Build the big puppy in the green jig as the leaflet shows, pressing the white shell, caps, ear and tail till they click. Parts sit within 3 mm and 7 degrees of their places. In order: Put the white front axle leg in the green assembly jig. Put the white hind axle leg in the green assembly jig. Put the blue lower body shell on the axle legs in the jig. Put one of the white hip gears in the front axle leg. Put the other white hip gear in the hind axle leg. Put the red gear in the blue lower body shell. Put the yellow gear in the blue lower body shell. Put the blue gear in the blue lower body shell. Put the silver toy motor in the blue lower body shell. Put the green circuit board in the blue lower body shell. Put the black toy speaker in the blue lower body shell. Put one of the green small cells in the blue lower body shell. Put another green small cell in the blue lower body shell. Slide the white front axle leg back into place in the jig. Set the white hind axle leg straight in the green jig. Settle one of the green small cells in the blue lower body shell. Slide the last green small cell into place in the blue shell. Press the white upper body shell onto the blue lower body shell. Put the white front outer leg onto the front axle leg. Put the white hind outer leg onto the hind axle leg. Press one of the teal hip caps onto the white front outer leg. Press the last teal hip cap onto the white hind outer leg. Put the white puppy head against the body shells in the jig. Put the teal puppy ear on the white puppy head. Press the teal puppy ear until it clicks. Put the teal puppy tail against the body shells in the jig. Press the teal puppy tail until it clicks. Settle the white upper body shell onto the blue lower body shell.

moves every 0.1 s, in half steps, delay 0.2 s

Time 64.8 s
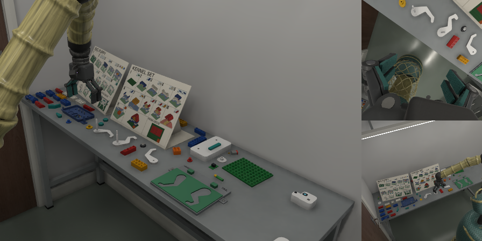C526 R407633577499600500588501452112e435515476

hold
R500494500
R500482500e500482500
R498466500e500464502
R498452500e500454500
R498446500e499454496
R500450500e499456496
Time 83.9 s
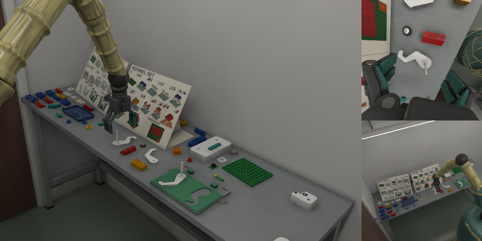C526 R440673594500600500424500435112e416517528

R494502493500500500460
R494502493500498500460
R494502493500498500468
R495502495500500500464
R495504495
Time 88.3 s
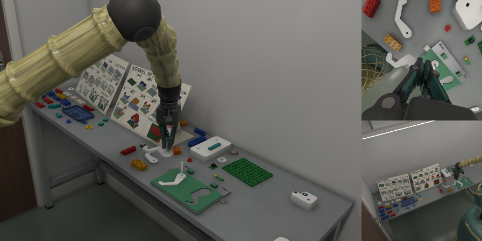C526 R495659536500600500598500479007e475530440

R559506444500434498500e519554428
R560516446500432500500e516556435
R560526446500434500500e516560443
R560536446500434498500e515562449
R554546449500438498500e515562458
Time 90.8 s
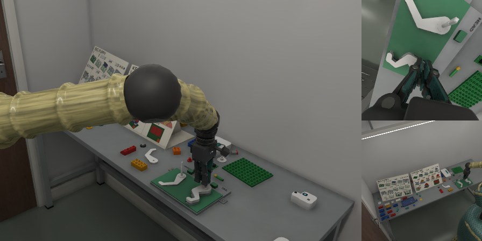C526 R526679508500600500559500581007e486562411

R497506497
R499508496
R500510498
R498510500
R498498500
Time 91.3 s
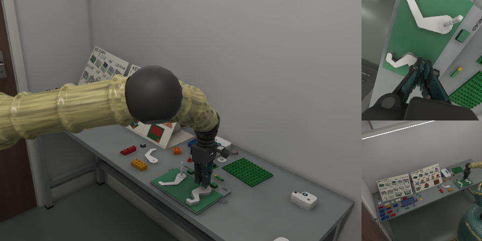C526 R526680507500600500559500581007e486562411

hold
hold
hold
hold
hold
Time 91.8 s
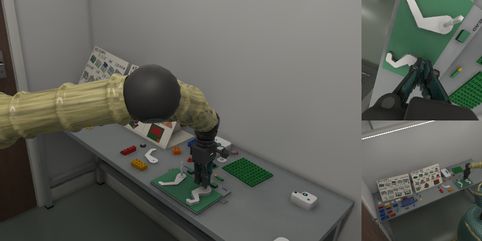C526 R526680507500600500559500581007e486562411

hold
R498496502
R498494500
R496498501
R496504501
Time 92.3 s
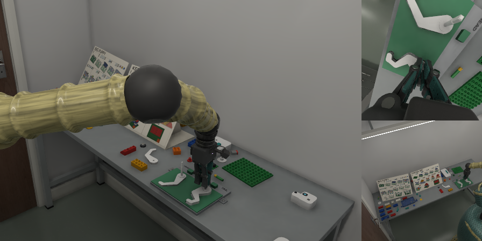C526 R526680507500600500559500581007e486562411

R498508500
R498510500
R498508500
R498498500
hold
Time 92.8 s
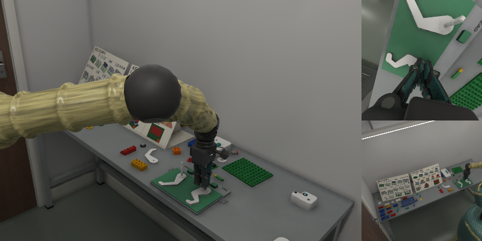C526 R525681508500600500559500581007e486562411

hold
hold
hold
hold
R498498500500500500511
hold
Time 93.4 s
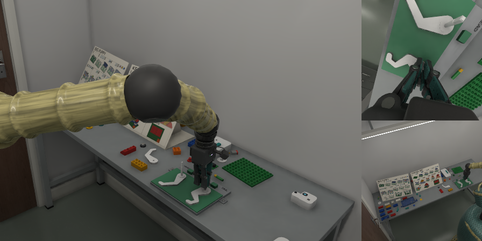C526 R525681508500600500559500581007e486562411

hold
hold
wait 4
Re498486511
Re493456534
R498498500e487432552
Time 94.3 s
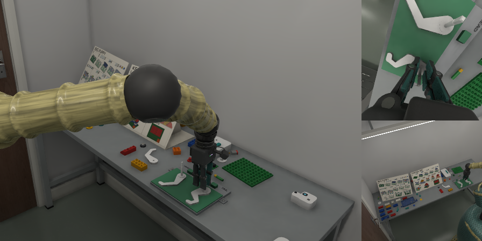C526 R525681507500600500559500581018e486562411

Re485432561
Re483438561
R496496499e481442564
Re481448564
Re483456561
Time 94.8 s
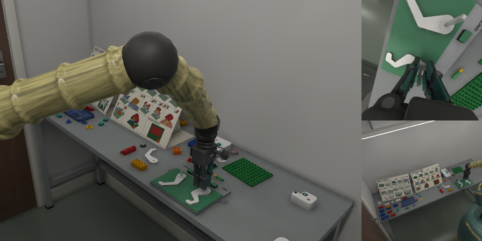C526 R525681508500600500559500581018e483546425

Re483462561
Re481466562
Re479468562
Re479470560
R498496498e478474558
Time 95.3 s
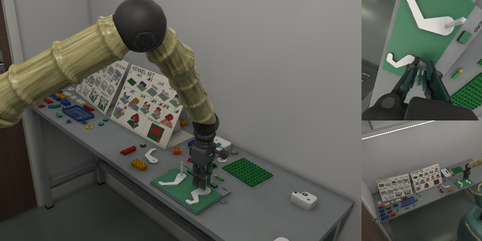C526 R525681508500600500559500581018e477533442

R498496498500502500500e478476558
Re480480556
Re481484553
Re479486554
Re479488554
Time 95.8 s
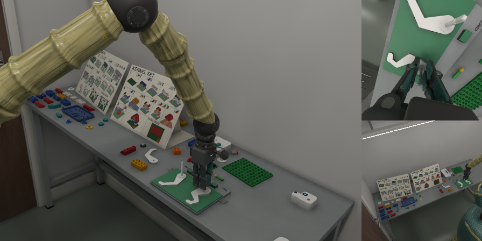C526 R525681508500600500559500581018e472527458

Re480490549
Re480492549
R500498498e484496538
hold
hold
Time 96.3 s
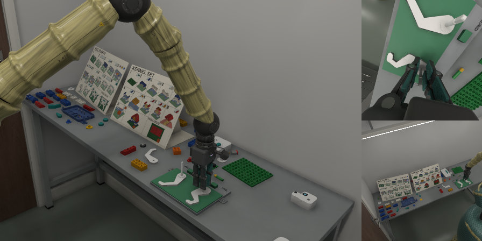C526 R525681508500600500559500581018e466524472

hold
hold
hold
R498470500
R498440500
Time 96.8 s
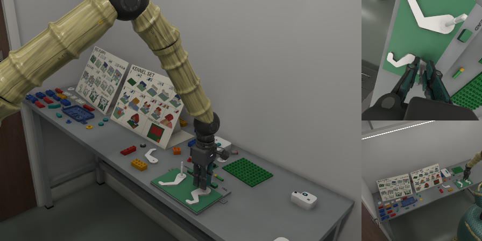C526 R525681508500600500559500581018e465523474

R491428506
R480436519500500500510
R459454544
R439472567498502500518e453470554
R427486578e452478568
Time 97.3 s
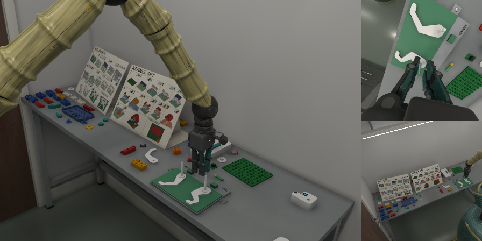C526 R520666512500600501559499581028e457513473

R424494583500502500507e455486565
R423500579500504500500
R425502578500504500505
R424504581
R424504583500502502504
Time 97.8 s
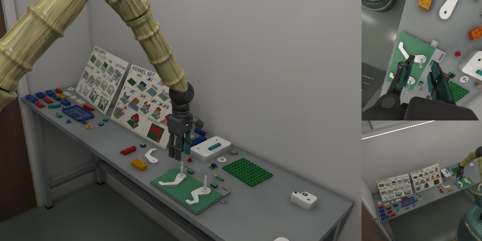C526 R502664532500600500561500579047e446509488

R424504581
R426506580500502500506e450502560
R426506580e447504563
R424506583502502500504e447506557
R426506580e448508553
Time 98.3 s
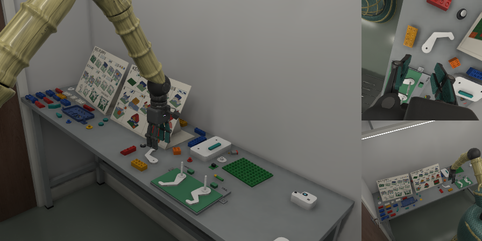C526 R481666554500600499563500578059e433509505

R425506578500502502505
R424506581500502502500
R424506583500502500505
R426506580500502500500
R426506580502502500505e443516548
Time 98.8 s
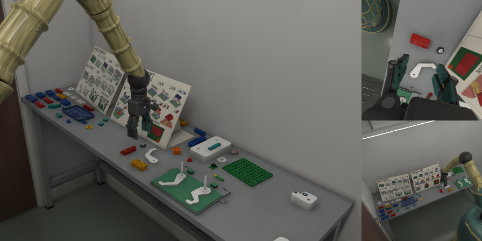C526 R458668579500600499564501576075e414512524

R426506580502502500500e441518548
R426506580500504500505e443522546
R426506580e444524541
R426506580502502500505e443526539
R424506583e443528539
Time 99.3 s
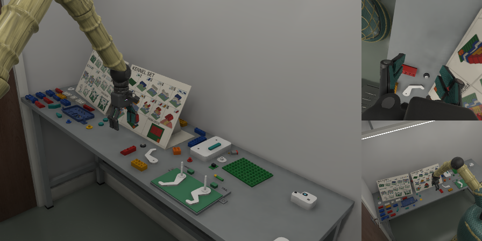C526 R439670599500600499566501575085e401516535

R424506583502502502505e445530539
R426508582e462532533
R426510580500502500505e489532525
R426506580e503532522
R424506581500502500505e503536522
